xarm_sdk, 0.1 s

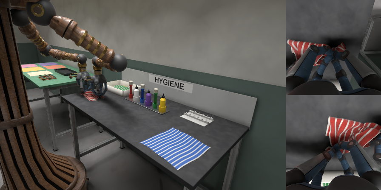R 511 10 33, 0 0 -100, 71 71 0, 0, tips 0 4 177, 14 0 171, 0 23 177, -13 3 170. L 454 161 40, 0 0 -100, -70 71 0, 0, tips 0 1 176, 15 -1 171, 5 -13 168, -6 -9 182. Base. Camera -206 -1243 529, 66 67 -33, 72 -70 2
right.set_servo_cartesian([510.9, 9.9, 33.2, 179.8, 0.0, 134.9])
right.set_gripper_position(0)
right.move_thumb(0.0, 4.1, 177.0)
right.move_index(14.0, 0.4, 170.9)
right.move_middle(0.3, 22.6, 177.3)
right.move_ring(-13.3, 2.8, 169.9)
left.set_servo_cartesian([454.3, 160.5, 40.1, -179.8, -0.1, -135.4])
left.set_gripper_position(0)
left.move_thumb(0.0, 1.2, 176.4)
left.move_index(14.7, -0.8, 171.3)
left.move_middle(4.7, -13.2, 168.1)
left.move_ring(-6.4, -9.0, 181.9)
base.move(0.0, 0.0, 0.0)

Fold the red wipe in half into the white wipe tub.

right.set_servo_cartesian([510.9, 10.5, 40.1, 179.8, 0.0, 134.9])
right.move_thumb(0.0, 31.4, 156.9)
right.move_index(-9.6, -0.2, 154.7)
right.move_middle(0.3, -16.1, 149.1)
right.move_ring(6.9, 0.3, 155.8)
left.set_servo_cartesian([454.3, 160.3, 40.0, -179.8, -0.1, -135.4])
left.move_thumb(0.0, -23.6, 156.8)
left.move_index(-10.0, -0.2, 153.5)
left.move_middle(0.3, 2.2, 157.8)
left.move_ring(45.7, 0.3, 140.1)
